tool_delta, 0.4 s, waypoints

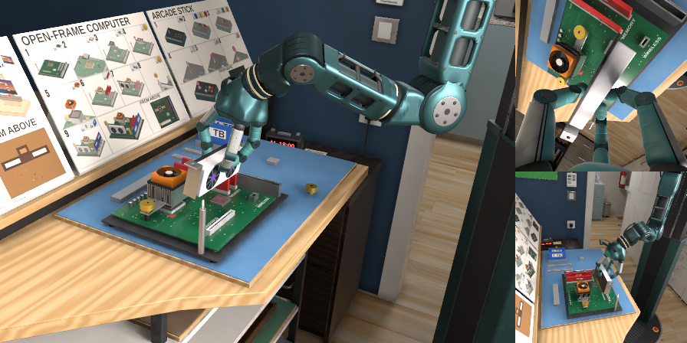R -30 412 938, -24 97 6, 87 24 -43, 25, tips 0 -32 153, 13 7 148, -13 8 148. Base. Camera 563, 3 41 91, 100 -7 0

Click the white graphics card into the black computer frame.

R489537525487506500485t500529488i484490489m515490489
